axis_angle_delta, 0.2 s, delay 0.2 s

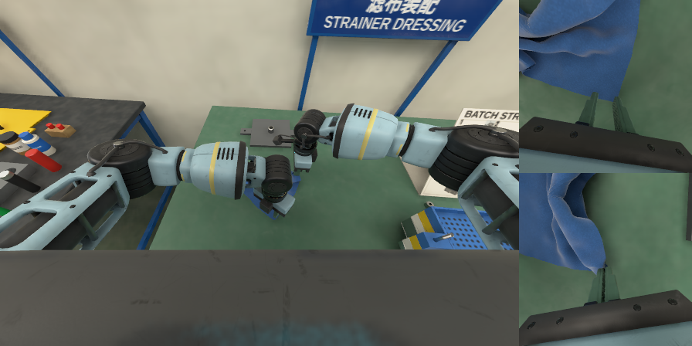R 526 -138 53, 1 0 -100, 100 -10 1, 2. L 382 -40 32, 0 0 -100, -63 -78 0, 27. Base. Head 0 54. Camera 151 0 569, 58 0 -81, 0 -100 0

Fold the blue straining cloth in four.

right position: 0.0 0.0 0.0; gripper: 0.3
left position: 0.0 -0.1 -0.6; rotation: -0.75 0.07 0.66 0.3
head: -0.1 0.0
